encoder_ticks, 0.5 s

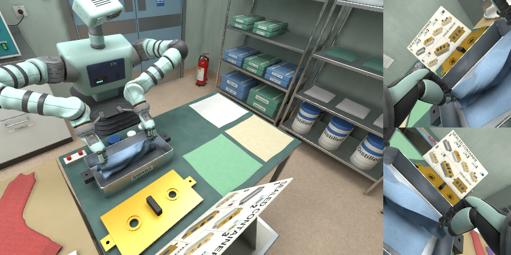R joints 106 78 -95 116 -142 65 -120, 576 -227 929, 10 1 -99, 99 1 10, 0, tips 11 32 103, 18 41 105, 3 45 103. L joints 118 33 -97 98 82 -83 125, 572 -31 926, 13 0 -99, -99 -1 -13, 0, tips 13 -32 105, 17 -42 105, 3 -40 106. Torso joints 172. Base. Camera 1123 -320 1517, -56 52 -65, 64 76 6
3251,2935,966,3371,434,2787,681,0,11,32,103,18,41,105,3,45,103,3388,2429,940,3159,2987,1100,3474,0,13,-32,105,17,-42,105,3,-40,106,172,0,0,2048

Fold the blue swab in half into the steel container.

3240,2933,962,3385,410,2791,699,0,14,45,99,16,28,99,3,45,103,3393,2432,941,3171,3002,1093,3478,0,14,-49,99,16,-30,100,3,-36,103,172,0,0,2048
